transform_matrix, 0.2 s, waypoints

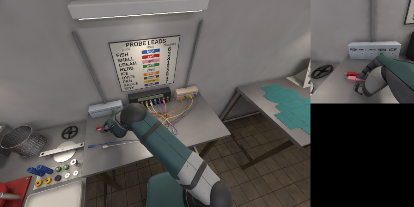R 484 545 869, -7 70 -71, 99 11 1, 13, tips 15 27 124, 15 67 126, 7 43 74. Base. Head 0 48. Camera 19 172 1661, 67 -1 -74, -1 -100 0
matrix: -0.084 0.994 -0.069 0.484 0.704 0.109 0.702 0.545 0.705 0.011 -0.709 0.869; gripper: 0.013; thumb: 0.015 0.027 0.124; index: 0.015 0.067 0.126; middle: 0.007 0.043 0.074
base: 0.000 0.000 0.000
head: -0.009 0.839

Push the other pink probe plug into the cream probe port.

matrix: -0.085 0.994 -0.067 0.490 0.703 0.107 0.703 0.553 0.706 0.013 -0.708 0.861; gripper: 0.014; index: 0.015 0.067 0.125; middle: 0.007 0.043 0.073
base: 0.000 0.000 0.001
head: -0.009 0.837
